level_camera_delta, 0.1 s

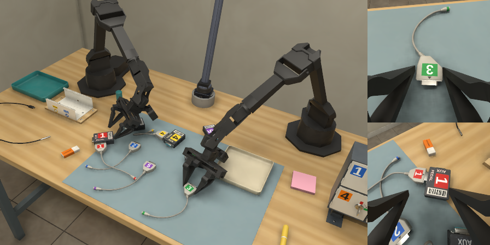R -218 775 909, -56 79 -26, -44 -1 90, 66. L 57 813 691, -41 80 -44, -74 0 68, 45. Camera 828, 3 62 78, 100 -4 0

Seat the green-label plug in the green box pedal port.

R507499493497485500500 L499501500500501500485
